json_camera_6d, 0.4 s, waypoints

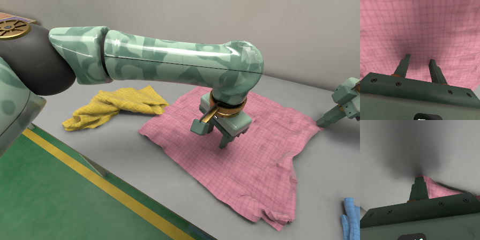R 425 8 437, -14 60 78, -32 72 -61, 0. L 99 45 402, 4 61 79, -53 -66 53, 47. Base. Head 0 48. Camera 488, 0 -67 -74
{"right": {"position": [0.425, 0.008, 0.437], "rotation": [0.936, 0.341, -0.091, -0.323, 0.721, -0.614], "gripper": 0.000}, "left": {"position": [0.099, 0.045, 0.402], "rotation": [-0.847, 0.443, -0.293, -0.530, -0.659, 0.534], "gripper": 0.047}, "base": [0.000, 0.000, 0.000], "head": [0.001, 0.838]}

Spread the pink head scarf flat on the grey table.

{"right": {"position": [0.427, 0.009, 0.436], "rotation": [0.936, 0.340, -0.093, -0.323, 0.718, -0.616], "gripper": 0.000}, "left": {"position": [0.100, 0.045, 0.403], "rotation": [-0.848, 0.441, -0.294, -0.528, -0.662, 0.532], "gripper": 0.047}, "base": [0.000, 0.000, 0.000], "head": [0.002, 0.837]}
